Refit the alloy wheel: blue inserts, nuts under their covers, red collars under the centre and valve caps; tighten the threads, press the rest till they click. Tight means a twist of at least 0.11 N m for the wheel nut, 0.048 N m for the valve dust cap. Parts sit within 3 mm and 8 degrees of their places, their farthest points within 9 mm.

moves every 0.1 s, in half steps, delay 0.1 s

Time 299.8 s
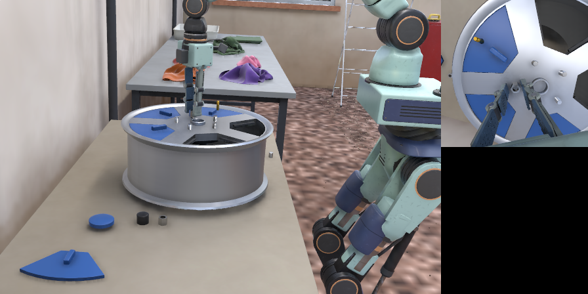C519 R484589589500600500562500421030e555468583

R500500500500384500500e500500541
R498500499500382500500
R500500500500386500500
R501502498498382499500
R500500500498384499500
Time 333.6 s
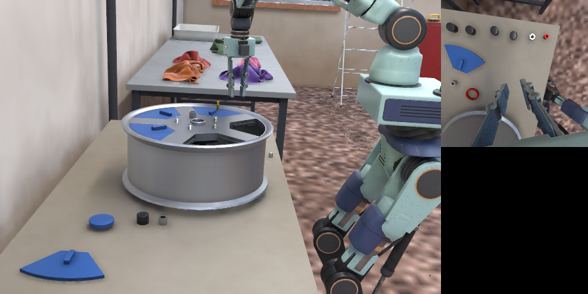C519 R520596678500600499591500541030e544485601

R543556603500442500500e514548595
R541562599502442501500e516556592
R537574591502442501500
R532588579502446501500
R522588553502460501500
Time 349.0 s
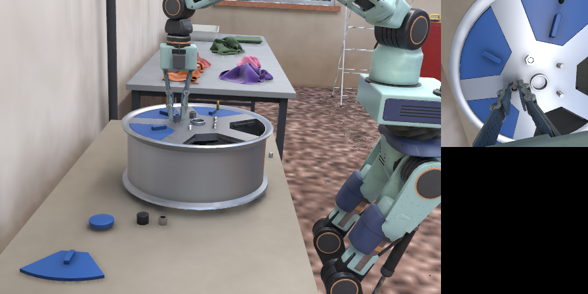C519 R474590574500600499600500501018e550491544

R499500502503612500500e503524477
R500500500502612501500
R499498502500612500500
R499498502500610500500e500524484
R500498500502590501500
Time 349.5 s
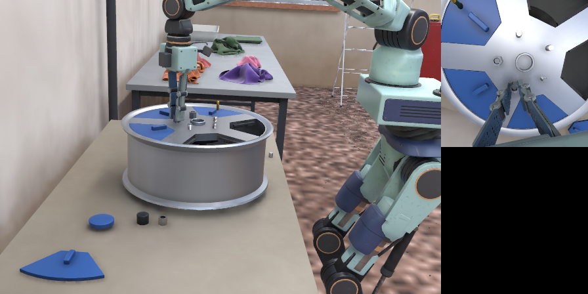C519 R474590574500600498551499414018e550496540

R500498500502564501500
R500498500500534500500
hold
hold
R500498500500476500512
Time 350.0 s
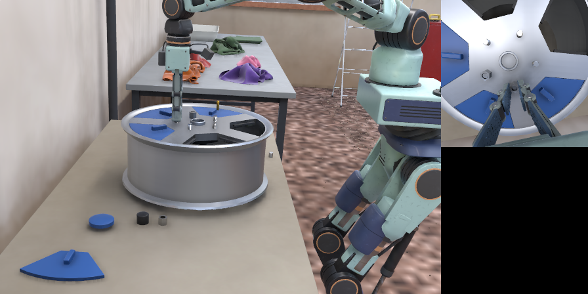C519 R474590574500600498503498400018e550499538

R500498500500450500500
R500500500500420500500e499490507
R500502500500396500500
R500502500501386498500
R502500501500384500500e500478516
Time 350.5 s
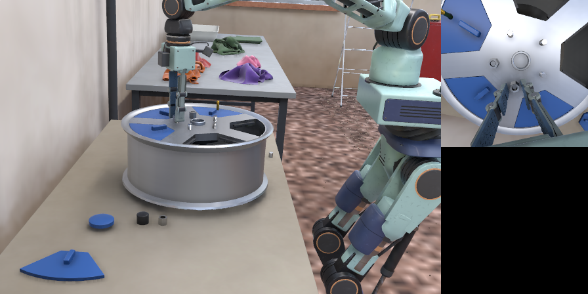C519 R474590574500600499547499411030e550496540

R500500500500382500500
R500500500500382500500
R500500500500386500500e499478520
R500500500500386500500
R500500500500384500500e498482522
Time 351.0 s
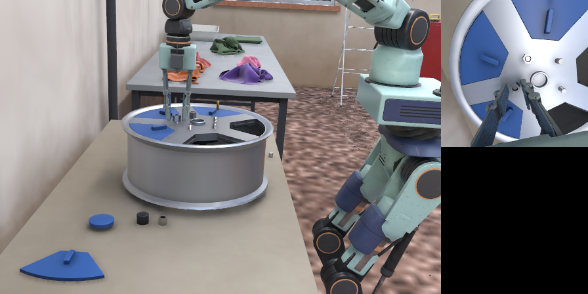C519 R474590574500600499599501512030e551490545

R500498500498384499500
R501500498501384498500
R500500500500384500500e498480524
R500500500500384500500
R499500502500382500500
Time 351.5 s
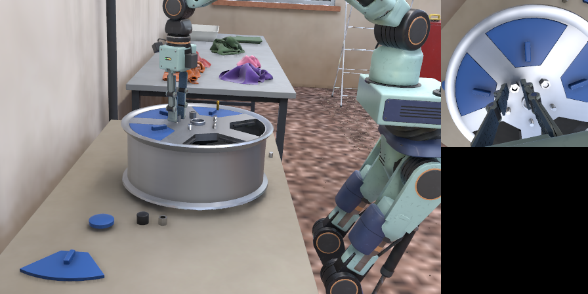C519 R474590574500600499536501593030e550484551

R500500500500384500500e498484529
R500500500498384499500
R501500498500384500500
R500498500500384500500e500486528
R500500500500382500500
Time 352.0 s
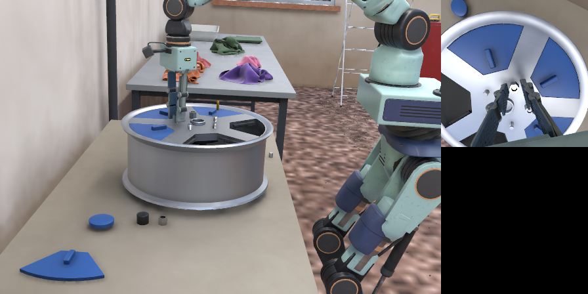C519 R473590575500600499433501575030e550479560

R500500500500382500500
R500500500500384500500e499490530
R500500500500388500500
R498500499500408500500
R500500500500434500500
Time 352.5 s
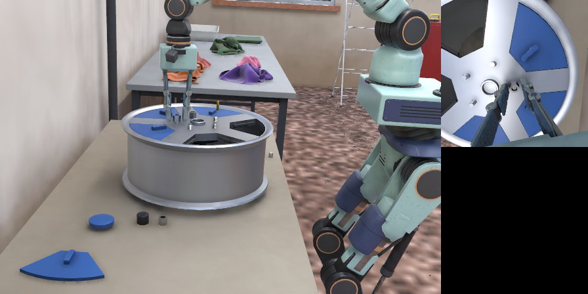C519 R474590574500600499403500476030e550477568

R500500500500466500500
hold
hold
hold
R502500501500524500470
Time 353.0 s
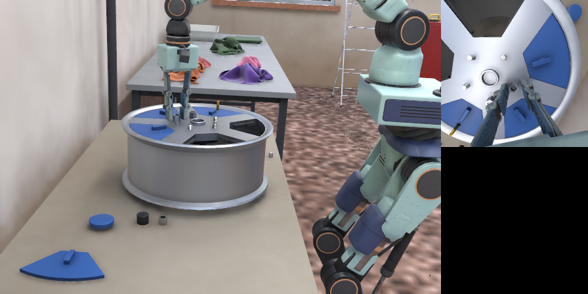C519 R473590575500600499415499448030e550476571

R502500501500550500500
R501502498500578500500e500508472
R500502497500602500500
R498502499500612500500
R498500499500614500500
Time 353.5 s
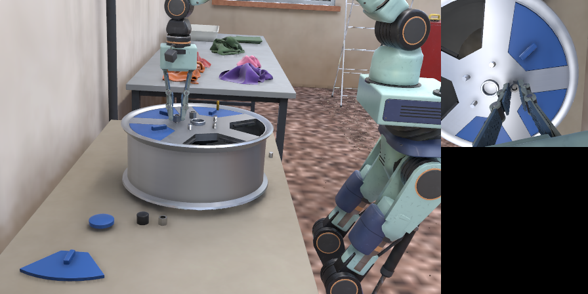C519 R474590575500600499401500490019e550477566

R498500499500614500500e499516463
R498500499500616500500
R498500499500614500500
R498500499500614500500
R497500500500612500500e501520467
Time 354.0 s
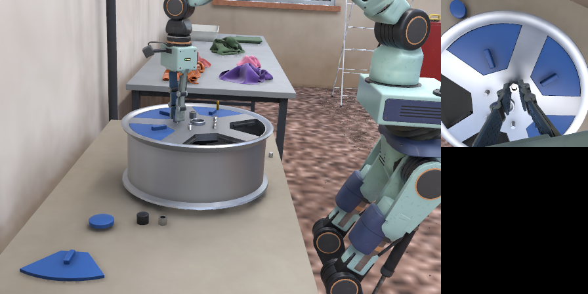C519 R474590575500600499454501589018e550480557

R497500500500614500500
R497500500502614501500
R497500500502614501500
R497500500500614500500
R499500502500614500500e498526473
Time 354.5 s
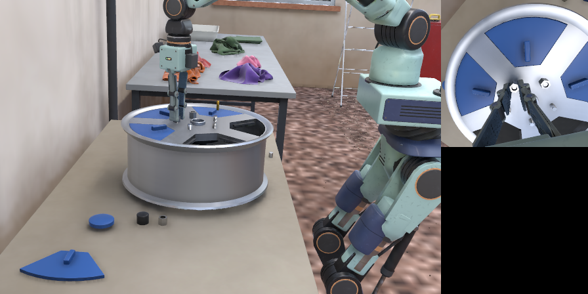C519 R474590574500600499556501583018e550485550

R499500502503616500500
R499500502503612500500
R499500502500614500500
R499500502500616500500e499526479
R499500502502614501500
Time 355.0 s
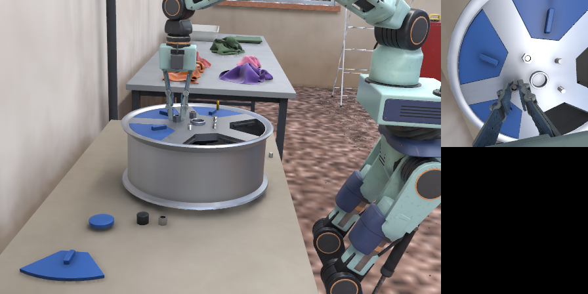C519 R474590574500600499600500502018e550491544

R499500502502614501500
R499500502500616500500
R499500502502610501500e499526482
R500500500503588500500
R500500500500564500500
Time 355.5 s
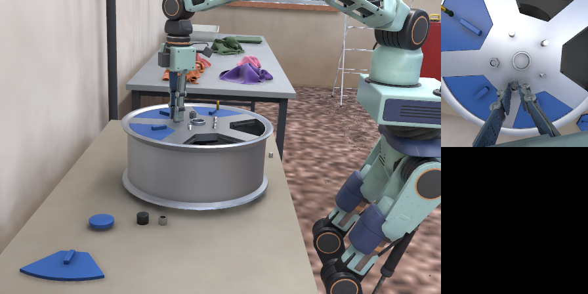C519 R474590574500600498541499409018e550497539

R500500500500534500500
hold
R500500500500502500500
hold
R500500500500496500512
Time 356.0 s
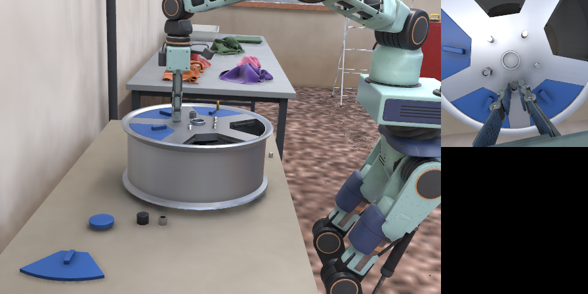C519 R474590574500600499511499401018e550499538

R500500500500476500500
R500500500500452500500
R500500500500420500500e501490506
R502498501500396500500
R502500501500388500500
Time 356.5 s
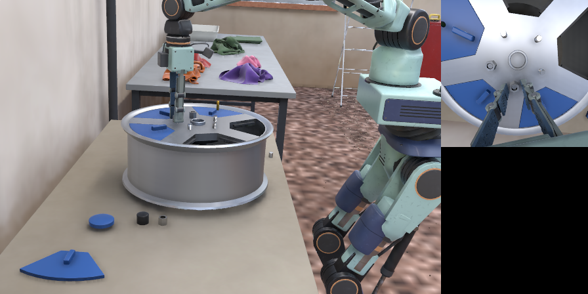C519 R473590574500600499546499411030e550497539

R499500502500384500500e500480516
R500500500500384500500
R500500500500384500500
R500498500500384500500
R500500500500382500500e499480520
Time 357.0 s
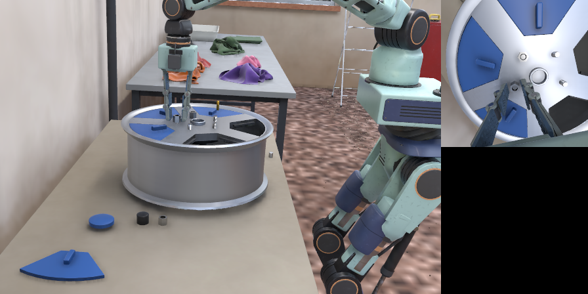C519 R474590574500600499600500497030e550491544

R500500500500382500500
R501500498501384498500
R500500500500384500500e498482524
R500500500500382500500
R500500500500382500500
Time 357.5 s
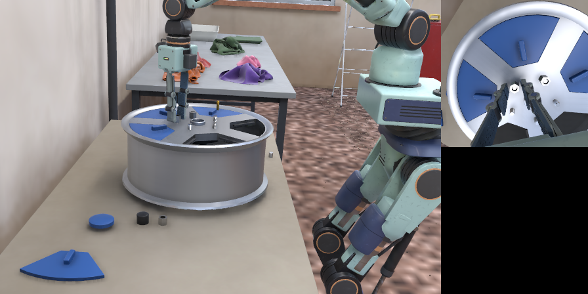C519 R474590574500600499548501588030e550485550

R500498500500384500500e499482527
R500500500500386500500
R500502500501384498500
R500500500500384500500
R500498500498384499500e498486529
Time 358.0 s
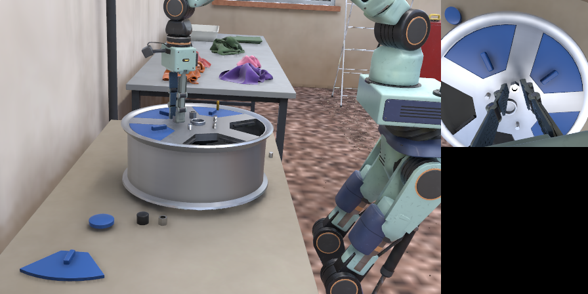C519 R474590574500600499453501588030e550480558

R500500500500384500500
R500502500500386500500
R500500500500382500500
R500498500500386500500e498494529
R498500499500410500500
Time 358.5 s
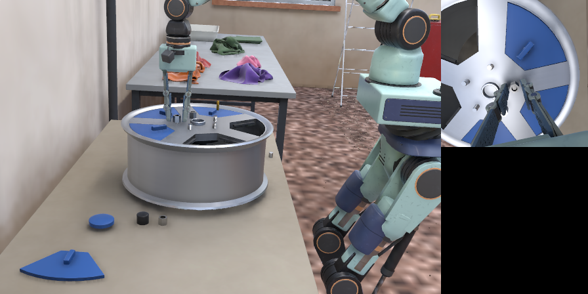C519 R474590575500600499401500488030e549477567

R500500500500436500500
R500500500500466500500
hold
R500500500500498500500
hold
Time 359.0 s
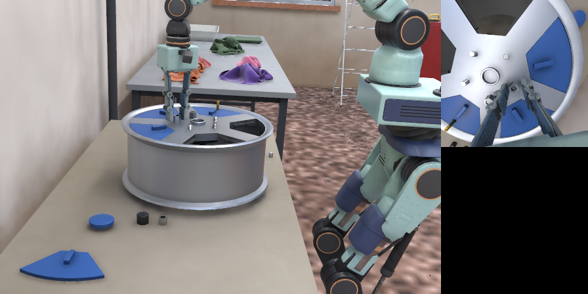C519 R474590574500600499419499441030e549476571

R502500501
R500500500500506500470
R500500500500524500500
R500500500500548500500
R500502500500580500500
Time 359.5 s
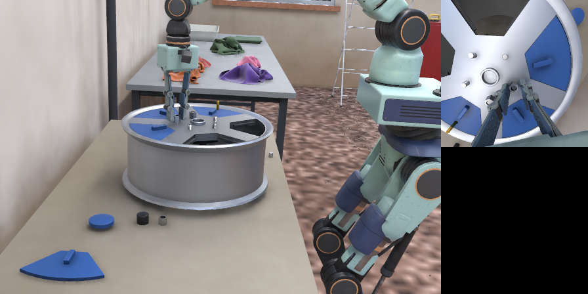C519 R474590575500600499416499446021e549476570

R500502497500604500500e502510466
R498502499500614500500
R498500499500616500500
R498500499500616500500e500514464
R498500499500618500500
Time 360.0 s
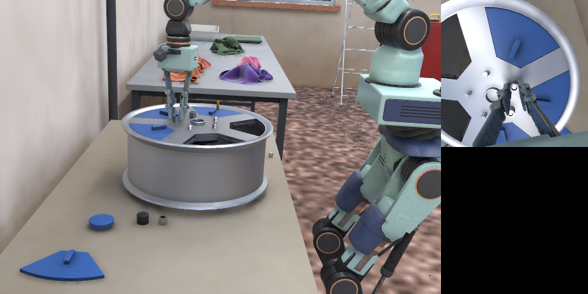C519 R474590575500600499407500535018e550478563

R498500499500614500500
R498500499502616501500
R497500500502618501500e502520466
R497500500500618500500
R497500500502616501500
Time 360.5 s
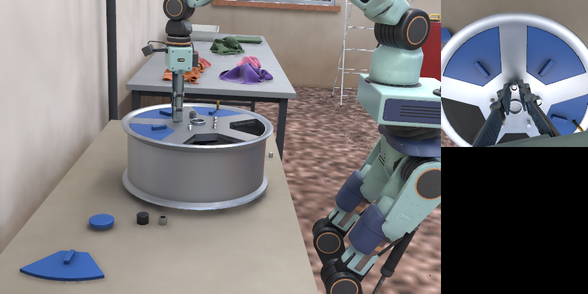C519 R474590574500600499489501599018e550482554

R497500500502616501500e501522470
R497500500502618501500
R499500502502616501500
R499500502502618501500e500524472
R498500503502618501500
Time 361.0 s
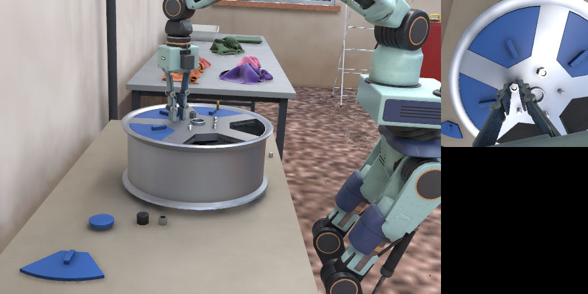C519 R474590574500600499577501564018e550488547

R499500502502614501500
R499500502500616500500e499526479
R499500502500616500500
R499500502503616500500
R500500503501616498500e498528483
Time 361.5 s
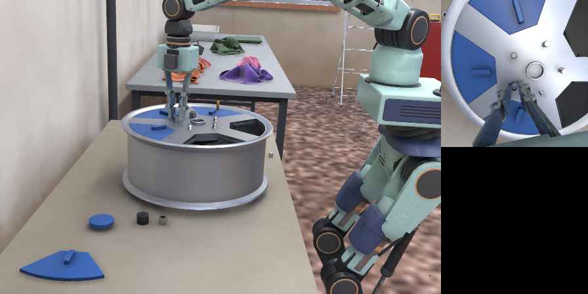C519 R474591574500600498587499451018e550494541

R500500503500612500500
R502500501502592501500
R500500500501564498500
R500500500501534498500
R500500500500512500500
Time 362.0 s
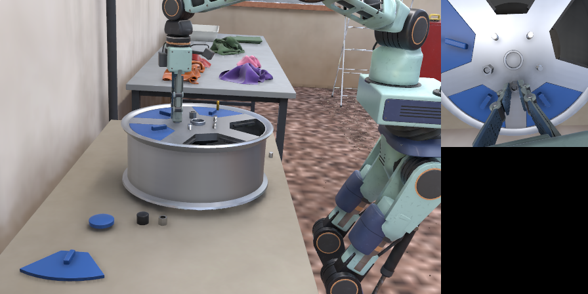C519 R474591574500600498516499401018e550499538

hold
hold
R500500500500476500512
R502500501500448500500e502494501
R502500501500420500500
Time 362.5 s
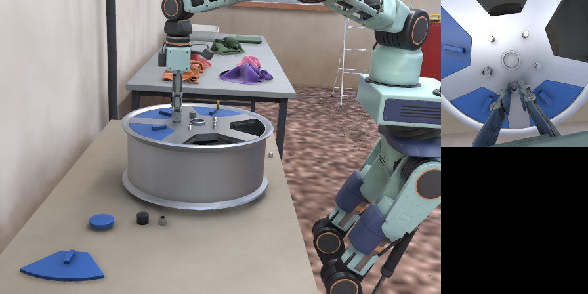C519 R474591574500600499518499402019e550499538

R500500500500396500500
R500498500500386500500e502478514
R500498500500382500500
R501500498500384500500
R500500500500384500500e499480517
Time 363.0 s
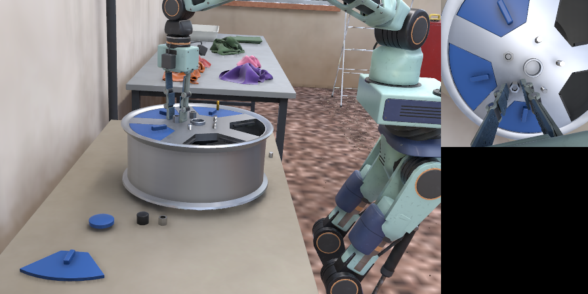C519 R474591574500600499590500456030e550494541

R499500502500384500500
R498500499500382500500
R500500500500382500500e500478523
R500500500500382500500
R500500500500382500500
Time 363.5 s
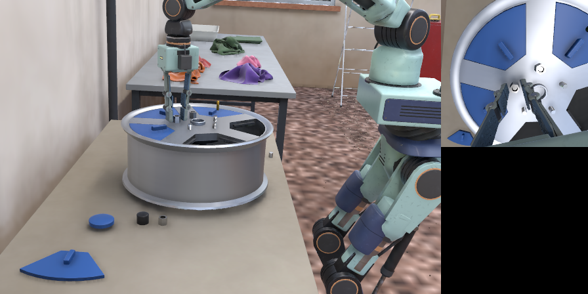C519 R474591574499600499581501559030e550488547

R500498500498386499500e498482524
R500500500501386498500
R501502498501384498500
R500500500500382500500
R500498500498382499500e499484530
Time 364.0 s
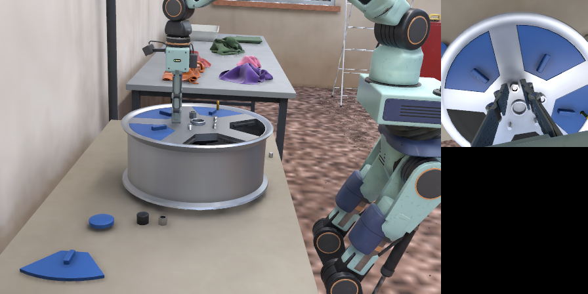C519 R474591574500600499495501600030e550483554

R500500500500382500500
R500500500500382500500
R502500501500384500500e499488530
R500500500498384499500
R500500497498384499500
